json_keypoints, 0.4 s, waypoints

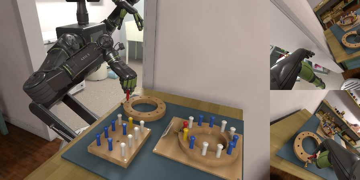R 378 -309 85, 0 0 -100, 97 -26 0, 1, tips 15 35 124, 16 57 125, 6 45 63, -10 42 56, -22 42 51. L 295 -5 309, 0 0 -100, -100 0 0, 96, tips 15 12 123, 21 -106 124, 4 -106 125, -13 -107 122, -28 -104 102. Camera 600 -1012 441, -24 87 -43, 96 26 0
{"right": {"points": [378.2, -308.5, 205.2, 367.7, -306.0, 85.2, 387.8, -311.4, 85.2], "thumb": [15.4, 35.4, 123.9], "index": [16.0, 57.0, 125.1], "middle": [6.5, 45.3, 63.0], "ring": [-10.1, 42.1, 56.3], "little": [-22.1, 42.2, 50.8]}, "left": {"points": [295.5, -5.1, 428.5, 237.2, -4.9, 308.6, 353.2, -4.9, 308.4], "thumb": [15.1, 12.0, 123.1], "index": [21.1, -105.7, 124.2], "middle": [4.0, -106.2, 125.3], "ring": [-12.5, -106.9, 121.5], "little": [-28.1, -104.4, 102.2]}}

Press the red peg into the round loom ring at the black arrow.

{"right": {"points": [376.3, -309.8, 199.7, 370.0, -306.6, 79.4, 389.6, -311.8, 80.0], "thumb": [16.3, 43.0, 121.8], "index": [17.1, 49.2, 122.3], "middle": [6.4, 45.3, 62.9], "ring": [-9.6, 41.1, 57.6], "little": [-21.7, 42.2, 50.7]}, "left": {"points": [295.5, -4.6, 428.8, 237.3, -4.6, 308.9, 353.3, -4.6, 308.8]}}
